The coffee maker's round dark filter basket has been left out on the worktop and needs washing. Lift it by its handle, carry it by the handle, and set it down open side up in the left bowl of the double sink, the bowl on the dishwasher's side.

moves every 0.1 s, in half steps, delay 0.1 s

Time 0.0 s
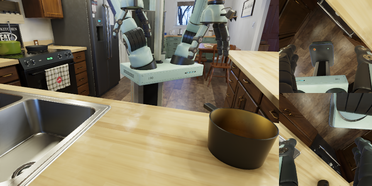C521 R493508477500600500589500545152t500408677i515590678m485590678e451434555 L574524430500600500411500455152t500592677i515409678m485409678e596434513

hold
R502500492t500504500i500497500m500497500
R505502478t500507500i500493500m500493500
R511504458500502500500t500510500i500490500m500490500
R515506440500504500500t500510500i500490500m500490500
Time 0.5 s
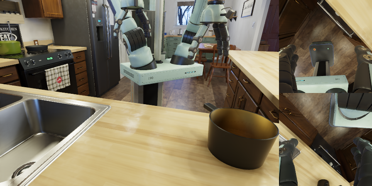C521 R494508474500600500589500545148t500414677i515584679m485584679e451433553 L574524430500600500411500455152t500592677i515409678m485409678e596434513

R521508425500504500500t500509499i500490499m500490499
R527510410500504500500t500507499i500490499m500490499
R529514400498504499500t500506500i500490500m500490500
R533516398498504499500t500506500i500490500m500490500
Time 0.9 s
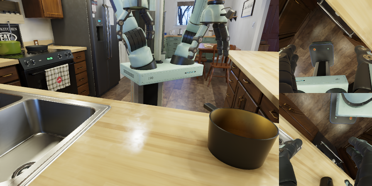C521 R499510457500600501591500542123t500425676i515571678m485571678e456426536 L574524430500600500411500455152t500592677i515409678m485409678e596434513

R535516399497504501500t500507500i500489500m500489500
R537518400497504501500t500508500i500489500m500489500
R540520401498504499500t500508500i500495500m500495500
R542522402496506498500t500508500i500495500m500495500
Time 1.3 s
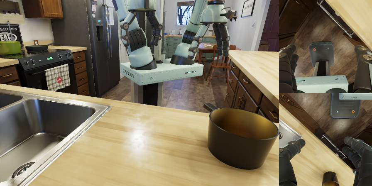C521 R506514436499600501592500540102t500434677i515558678m485558678e462422512 L574524430500600500411500455152t500592677i515409678m485409678e596434513

R542524402t500508500
R545524404498504499500t500500501i500496500m500496500
R547524405498504499500t500509500i500489500m500489500
R551526407498506499500t500500499i500499500m500499500
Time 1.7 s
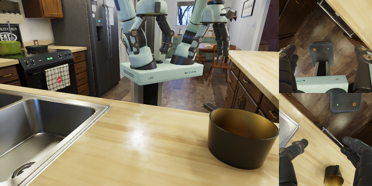C521 R515519415500600501593500536092t500440677i515554678m485554678e470424490 L574524430500600500411500455152t500592677i515409678m485409678e596434513

R553528411t500503499i500502500m500502500
R555528411497504501500
R557530412496504500500
R562530415496504498500
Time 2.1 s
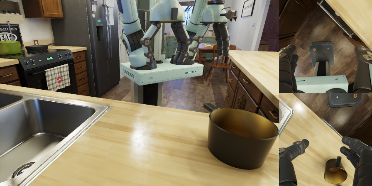C521 R526525395499600501594500533087t500444676i515554678m485554678e480430469 L574524430500600500411500455152t500592677i515409678m485409678e596434513

R565532419498506499500
R568532421
R572534427498504499500
R574532435496504498500
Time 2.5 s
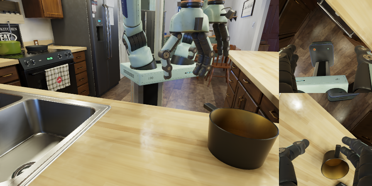C521 R540532378500600501595500530088t500444676i515554678m485554678e492441452 L574524430500600500411500455152t500592677i515409678m485409678e596434513

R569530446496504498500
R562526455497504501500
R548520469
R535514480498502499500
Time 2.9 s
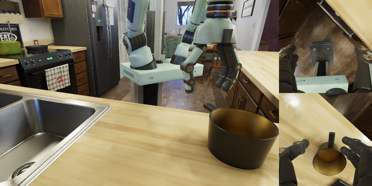C521 R554539367499600501596500527088t500444676i515554678m485554678e505453441 L574524430500600500411500455152t500592677i515409678m485409678e596434513

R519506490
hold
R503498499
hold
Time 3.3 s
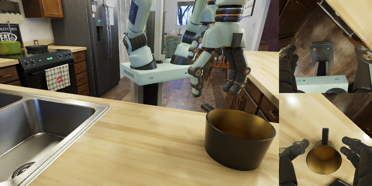C521 R557540365500600500597500526088t500444676i515554678m485554678e510457439 L574524430500600500411500455152t500592677i515409678m485409678e596434513

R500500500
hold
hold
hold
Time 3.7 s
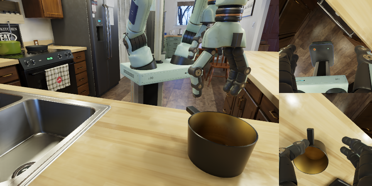C521 R557540365500600500597500526088t500444676i515554678m485554678e510457439 L574524430500600500411500455152t500592677i515409678m485409678e596434513

hold
R484500496t500502500i500498500m500498500
R468502492t500506500i500494500m500494500
R449506489500498500500t500509500i500491500m500491500
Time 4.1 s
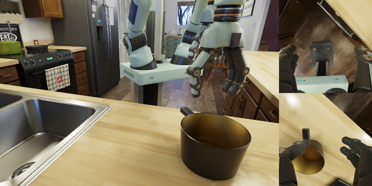C521 R555540364500600500597500526086t500445676i515553678m485553678e509457439 L574524430500600500411500455152t500592677i515409678m485409678e596434513

R439512486t500511500i500489500m500489500
R436528485t500511500i500489500m500489500
R442544486t500502500i500498500m500498500e461510489
R460552490500498500500t500511499i500492499m500492499
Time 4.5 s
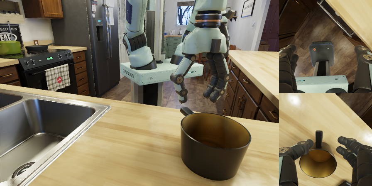C521 R542545362500600500596500527061t500457676i515541678m485541678e502457438 L574524430500600500411500455152t500592677i515409678m485409678e596434513

R479550496t500502500i500498500m500498500
R496538500
R500528500t500510498i500491499m500491499
R500516500t500501500i500499500m500499500
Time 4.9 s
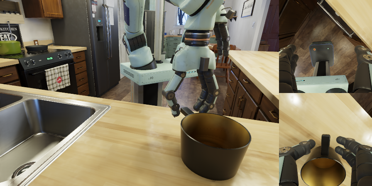C521 R538554361500600500596500528055t500461676i515538678m485538678e498460436 L574524430500600500411500455152t500592677i515409678m485409678e596434513

Rt500504500i500497500m500497500
Rt500496502i500503501m500503501
Rt500497501
hold
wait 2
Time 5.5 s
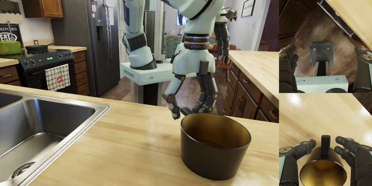C521 R539555361500600500596500528052t500462677i515536678m485536678e498460435 L574524430500600500411500455152t500592677i515409678m485409678e596434513

R502498501
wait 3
Rt500504500i500496500m500496500
Rt500507500i500493500m500493500
Rt500510500i500490500m500490500
R500500500t500511500i500489500m500489500
Rt500511500i500488500m500488500
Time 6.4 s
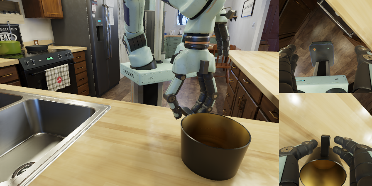C521 R539555361500600500596500528039t500469677i515530678m485530678e498460436 L574524430500600500411500455152t500592677i515409678m485409678e596434513

Rt500501500i500499500m500499500
Rt500508497i500494498m500494498
Rt500517493i500487495m500487495
Rt500526489i500479492m500480492
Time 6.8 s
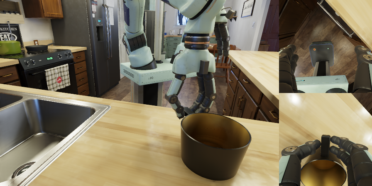C521 R539555361500600500596500528023t500477676i515522678m485522678e498460435 L574524430500600500411500455152t500592677i515409678m485409678e596434513

Rt500525489i500479492m500480492
R500492500
R500480500
R500464500
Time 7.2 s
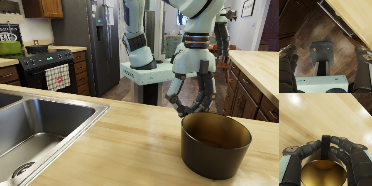C521 R539554361500600500596500528018t500480675i515520677m485520677e498460436 L574524430500600500411500455152t500592677i515409678m485409678e596434513

R500452500
R500452500
R500462500
R500476500
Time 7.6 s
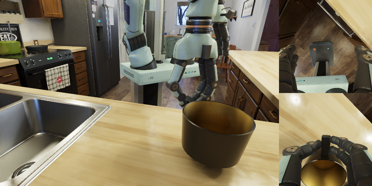C521 R538545361500600500596500528018t500480675i515520677m485520677e498457437 L574524430500600500411500455152t500592677i515409678m485409678e596434513

R502488501
hold
hold
R500500500
R493500501498502499500
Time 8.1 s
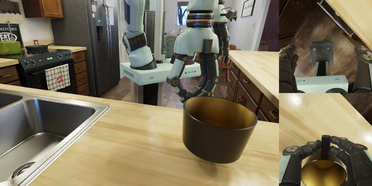C521 R539543361500600500596500528018t500480675i515520677m485520677e499457438 L574524430500600500411500455152t500592677i515409678m485409678e596434513

R478500504498506499500
R460498508500514500500
R442496512500520500500
R429498515500528500500
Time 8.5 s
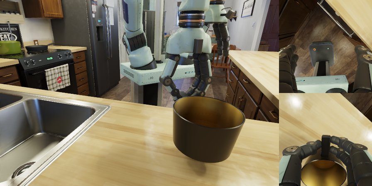C521 R533543362500600500598500521018t500480675i515520677m485520677e496455439 L574524430500600500411500455152t500592677i515409678m485409678e596434513

R422498516500534500500
R422500516500536500500
R426500516500538500500
R431498516500538500500
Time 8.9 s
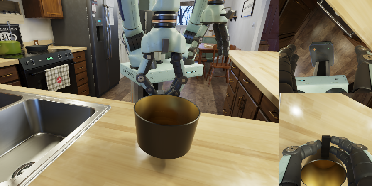C521 R516544365500600500600500496018t500480675i515520677m485520677e487449444 L574524430500600500411500455152t500592677i515409678m485409678e596434513

R434498513500538500500
R437498512500538500500
R437500512499538502500
R439498513499538502500
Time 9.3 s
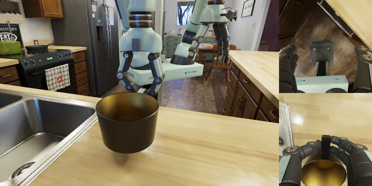C521 R502543368501600500595500468018t500480675i515520677m485520677e481446449 L574524430500600500411500455152t500592677i515409678m485409678e596434513

R441498514499538502500
R444498512500538500500
R443500511500538500500
R443498511500538500500
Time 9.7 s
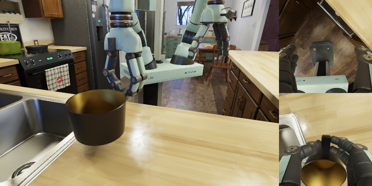C521 R490543371500600500582500443018t500480675i515520677m485520677e476443453 L574524430500600500411500455152t500592677i515409678m485409678e596434513

R443498513500538500500
R443498513499538502500
R443498511499538502500
R444500512500538500500
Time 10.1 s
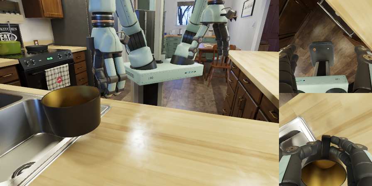C521 R477543373500600500562500422018t500480675i515520677m485520677e473441456 L574524430500600500411500455152t500592677i515409678m485409678e596434513

R442500512500538500500
R441498514499538502500
R440498512499538502500
R440500512499538502500
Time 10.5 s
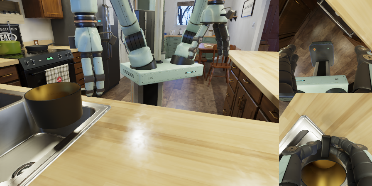C521 R465543376500600500538500407018t500480675i515520677m485520677e469440458 L574524430500600500411500455152t500592677i515409678m485409678e596434513

R437500512500538500500
R434502515500538500500
R429508515499538502500
R427518514501538503500
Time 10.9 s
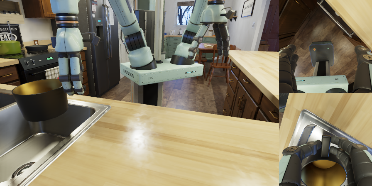C521 R451544379500600500510500400018t500480675i515520677m485520677e466440460 L574524430500600500411500455152t500592677i515409678m485409678e596434513

R426530516502538501500
R426546516500534500500
R429566515499530502500
R442584512499522502500
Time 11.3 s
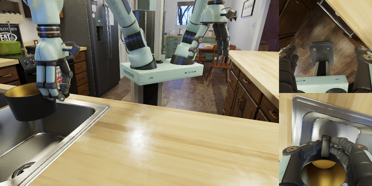C521 R435552382500600500483500401018t500480675i515520677m485520677e462443458 L574524430500600500411500455152t500592677i515409678m485409678e596434513

R457598509
R471604508
R487604504
R495596502
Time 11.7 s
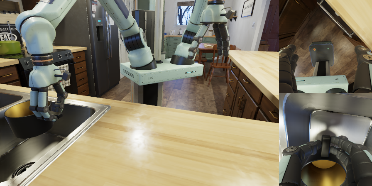C521 R427573384500600501476501403018t500480675i515520677m485520677e457452451 L574524430500600500411500455152t500592677i515409678m485409678e596434513

R500584500
R500568500
R499552502
R502538501
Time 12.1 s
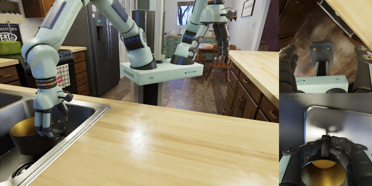C521 R426591384500600500476500403018t500480675i515520677m485520677e455461445 L574524430500600500411500455152t500592677i515409678m485409678e596434513

R502530501
R500522500
R500516500
R500510500
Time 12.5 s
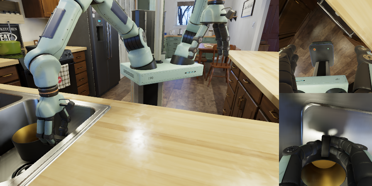C521 R426597384500600500476500403018t500480675i515520677m485520677e454466442 L574524430500600500411500455152t500592677i515409678m485409678e596434513

hold
hold
hold
R500500500501500498500t500512496i500490497m500490497
R500502500t500499500i500499500m500499500
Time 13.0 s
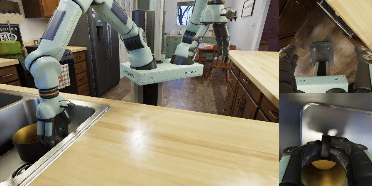C521 R426598384500600500476500403018t500480675i515520677m485520677e454466442 L574524430500600500411500455152t500592677i515409678m485409678e596434513

Ri500501500m500501500
hold
Rt500500499i500501500m500501500
R502500501i500501500m500501500
R502492501t500495500i500505500m500505500
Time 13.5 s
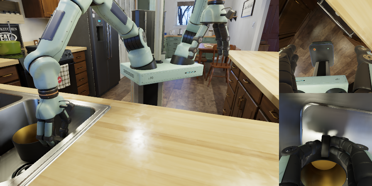C521 R426598384500600500476500403022t500477675i515522678m485522678e453467442 L574524430500600500411500455152t500592677i515409678m485409678e596434513

R500478500t500489501i500510500m500510500
R499460502t500487501i500512500m500512500
R501444503t500487501i500512500m500512500
R503424506t500490500i500510500m500510500
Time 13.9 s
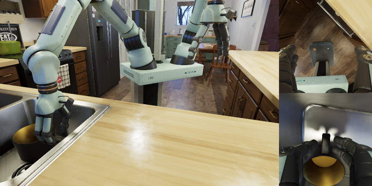C521 R426592384500600500476500403044t500466676i515533678m485533678e454464443 L574524430500600500411500455152t500592677i515409678m485409678e596434513

R507412513t500494500i500506500
R510402519
R513400527
R521408538
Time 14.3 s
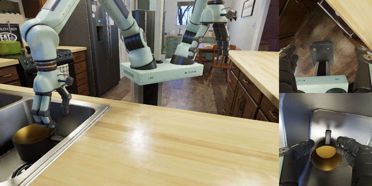C521 R428573387500600500476500403059t500459676i515540678m485540678e457452451 L574524430500600500411500455152t500592677i515409678m485409678e596434513

R525418547
R523438550
R524456549
R519474537
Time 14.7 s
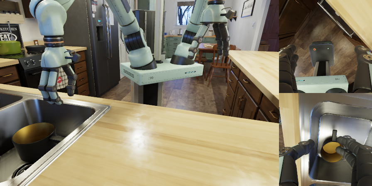C521 R433557397500600500476500403059t500459676i515540678m485540678e460439465 L574524430500600500411500455152t500592677i515409678m485409678e596434513

R514486525
R506496514
hold
R502500501
